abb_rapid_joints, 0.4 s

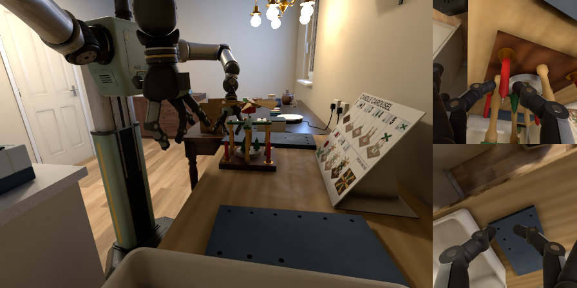R joints 122 56 -123 99 -81 17 44, 522 -383 241, 0 1 -100, 10 99 1, 23, tips 0 -21 145, 23 102 129, 0 19 147, -23 102 129. L joints 92 65 -116 127 -41 -8 -8, 438 173 100, 19 -44 -88, 89 46 -4, 23, tips 0 20 145, 23 -87 140, 0 -20 147, -23 -87 140. Torso joints 763. Base. Camera 802 -737 371, -42 85 -32, 90 43 -5
T_ROB_R: MoveAbsJ [122.4,56.3,-123.3,98.6,-81.3,16.9,44.4], vmax, fine, tool0;
T_ROB_R: g_MoveTo 22.7;
T_ROB_R: Set_thumb [0.0,-21.3,145.2];
T_ROB_R: Set_index [23.0,102.3,129.4];
T_ROB_R: Set_middle [0.0,19.1,146.5];
T_ROB_R: Set_ring [-23.0,102.3,129.4];
T_ROB_L: MoveAbsJ [92.4,65.1,-115.8,127.2,-41.2,-8.4,-8.2], vmax, fine, tool0;
T_ROB_L: g_MoveTo 22.6;
T_ROB_L: Set_thumb [0.0,19.9,145.5];
T_ROB_L: Set_index [23.0,-87.3,140.1];
T_ROB_L: Set_middle [0.0,-20.4,147.0];
T_ROB_L: Set_ring [-23.0,-87.0,139.9];
Set_torso [763.5];
Set_base [0.0,0.0,0.0];

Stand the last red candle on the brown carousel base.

T_ROB_R: MoveAbsJ [122.4,56.2,-123.3,98.5,-81.3,16.9,44.3], vmax, fine, tool0;
T_ROB_R: g_MoveTo 22.6;
T_ROB_R: Set_thumb [0.0,-21.1,145.8];
T_ROB_R: Set_index [23.0,102.9,129.5];
T_ROB_R: Set_middle [0.0,18.6,146.9];
T_ROB_R: Set_ring [-23.0,103.0,129.5];
T_ROB_L: MoveAbsJ [99.3,68.8,-113.0,130.9,-49.9,-3.6,-4.0], vmax, fine, tool0;
T_ROB_L: g_MoveTo 56.8;
T_ROB_L: Set_thumb [0.0,39.3,145.0];
T_ROB_L: Set_index [23.0,-101.6,129.3];
T_ROB_L: Set_middle [0.0,-38.4,146.5];
T_ROB_L: Set_ring [-23.0,-102.1,129.6];
Set_base [0.2,-0.1,0.0];
